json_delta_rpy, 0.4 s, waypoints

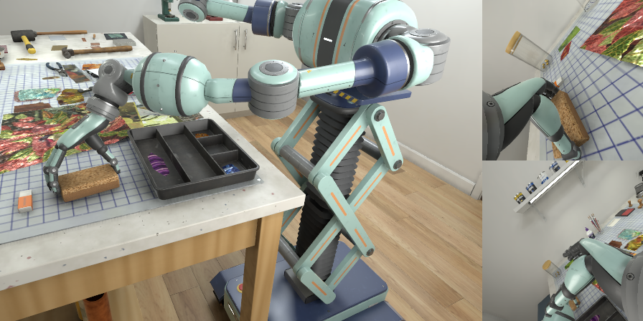R 511 -99 425, 54 77 -34, 80 -59 -9, 96, tips 15 -12 123, 21 106 124, 4 106 125, -13 107 122. L 748 53 21, -4 28 -96, -99 -13 1, 96, tips 16 17 120, 21 -109 122, 4 -104 125, -13 -104 122. Camera 754 740 437, -41 -76 -50, -89 45 6

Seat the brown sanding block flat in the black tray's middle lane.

{"right": {"position": {"x": -0.4, "y": -0.3, "z": -0.1}, "rotation": {"roll": -0.1, "pitch": -0.1, "yaw": 0.0}}, "left": {"position": {"x": -13.4, "y": -4.5, "z": 50.0}, "rotation": {"roll": 0.0, "pitch": -0.3, "yaw": -13.1}, "grip": 0.98, "thumb": {"thumb_x": -0.9, "thumb_y": -3.3, "thumb_z": 0.7}, "index": {"index_x": 0.1, "index_y": 1.2, "index_z": 0.9}, "middle": {"middle_x": 0.3, "middle_y": 7.7, "middle_z": 0.4}, "ring": {"ring_x": 0.1, "ring_y": 2.8, "ring_z": 0.7}}}
